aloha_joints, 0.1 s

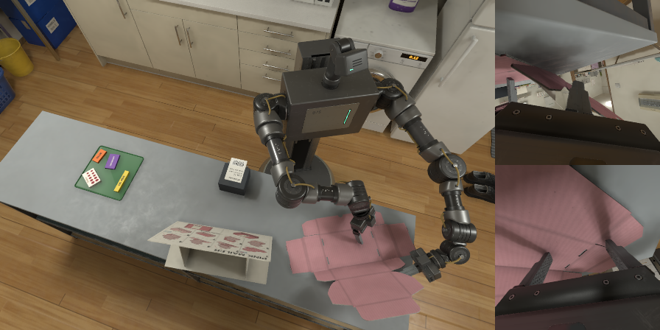R joints 90 1 -93 89 -64 -21 131, 561 98 18, 37 34 -87, -68 73 0, 101. L joints 81 25 -94 40 -25 54 33, 753 153 59, 23 -90 -36, 91 6 42, 0. Torso joints 651. Base. Camera 840 -419 1261, -47 4 -88, 14 99 -2
[1.409, 0.431, -1.647, 0.704, -0.443, 0.945, 0.567, 0.00, 1.566, 0.010, -1.631, 1.548, -1.123, -0.362, 2.283, 0.92, 0.651, 0.000, 0.000, 0.000]

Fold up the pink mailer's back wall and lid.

[1.395, 0.496, -1.572, 0.831, -0.477, 0.934, 0.595, 0.00, 1.545, 0.001, -1.648, 1.518, -1.104, -0.351, 2.242, 0.92, 0.650, 0.000, 0.000, 0.000]
